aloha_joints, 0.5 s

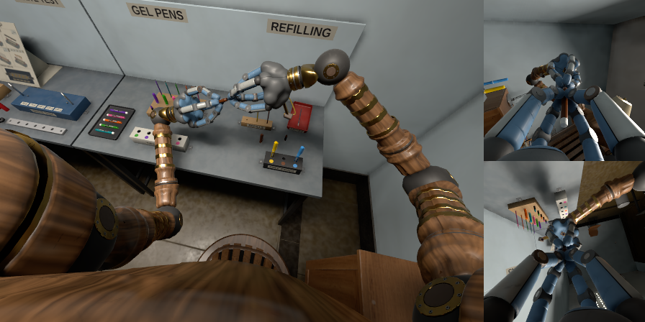R joints 38 55 -73 119 88 -62 -55, 564 140 325, -4 88 -48, -53 39 76, 0, tips 0 -9 179, 10 0 179, 0 11 179, -9 0 180. L joints 34 9 -11 97 125 -101 154, 560 203 291, 1 -89 46, 64 36 68, 6, tips 0 14 178, 13 0 179, 0 -12 179, -14 1 178. Torso joints 365. Camera 101 15 771, 47 10 -88, 22 -98 0
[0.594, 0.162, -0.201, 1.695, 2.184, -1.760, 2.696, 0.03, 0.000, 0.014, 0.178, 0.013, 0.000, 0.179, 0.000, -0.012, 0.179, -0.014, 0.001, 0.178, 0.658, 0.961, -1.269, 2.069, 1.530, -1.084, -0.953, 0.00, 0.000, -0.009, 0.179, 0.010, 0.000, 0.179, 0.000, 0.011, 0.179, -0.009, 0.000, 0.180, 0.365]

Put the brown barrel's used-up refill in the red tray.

[0.594, 0.163, -0.200, 1.694, 2.184, -1.760, 2.697, 0.00, -0.001, 0.006, 0.174, 0.002, 0.001, 0.172, 0.000, -0.002, 0.174, -0.003, 0.001, 0.172, 0.793, 1.020, -1.196, 2.095, 1.698, -1.187, -1.020, 0.00, 0.000, -0.001, 0.174, -0.002, 0.000, 0.172, 0.000, -0.002, 0.172, 0.003, 0.000, 0.172, 0.365]
